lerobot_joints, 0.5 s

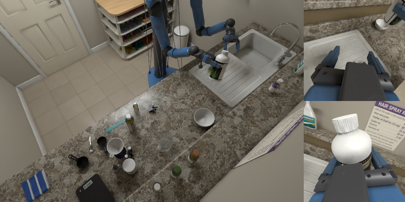R joints -6 19 110 6 -38 -33, 720 -138 317, 99 16 2, 13 -87 48, 89. L joints 4 18 117 33 -84 -26, 635 131 229, 71 -50 -50, -57 -82 0, 88. Torso joints 722. Base. Camera 1102 -990 1215, -43 29 -86, 61 79 -4
{"right_j1.pos": -5.6, "right_j2.pos": 18.7, "right_j3.pos": 110.5, "right_j4.pos": 6.1, "right_j5.pos": -38.0, "right_j6.pos": -33.1, "right_grip.pos": 94, "left_j1.pos": 3.8, "left_j2.pos": 18.3, "left_j3.pos": 117.5, "left_j4.pos": 33.1, "left_j5.pos": -83.8, "left_j6.pos": -25.9, "left_grip.pos": 94, "t1.pos": 722.4, "forward.pos": 0.0, "left.pos": 0.0, "turn_left.pos": 0.0}

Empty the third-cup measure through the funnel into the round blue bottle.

{"right_j1.pos": -5.6, "right_j2.pos": 18.8, "right_j3.pos": 111.0, "right_j4.pos": 6.0, "right_j5.pos": -38.3, "right_j6.pos": -33.2, "right_grip.pos": 88, "left_j1.pos": 3.8, "left_j2.pos": 18.6, "left_j3.pos": 117.8, "left_j4.pos": 33.1, "left_j5.pos": -84.3, "left_j6.pos": -25.6, "left_grip.pos": 94, "t1.pos": 670.9, "forward.pos": 0.0, "left.pos": 0.1, "turn_left.pos": 0.0}
